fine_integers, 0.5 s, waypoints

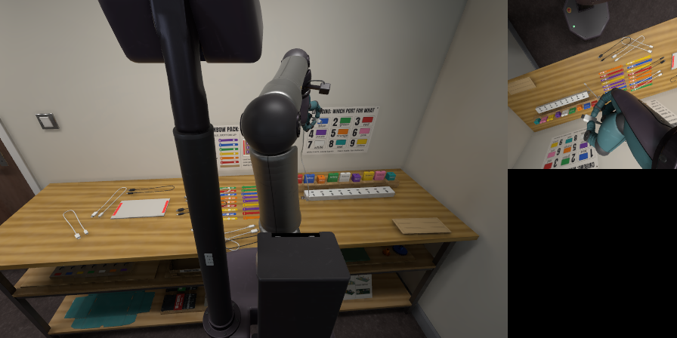R 444 -142 541, 57 -70 -44, -17 42 -89, 2, tips 18 35 107, 18 58 108, 7 45 63, -10 43 56, -22 42 51. Base. Camera -352 81 823, 85 0 -52, 0 -100 0
44434,-14192,54053,-6410,22674,-13507,175,1837,3454,10667,1825,5790,10843,680,4468,6280,-974,4261,5563,-2215,4193,5074,0,0,0

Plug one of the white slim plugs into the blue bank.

44543,-15000,53952,-6399,22708,-13435,12,2011,5291,9522,2225,3990,9543,681,4470,6272,-983,4277,5543,-2183,4195,5070,910,-8529,-14
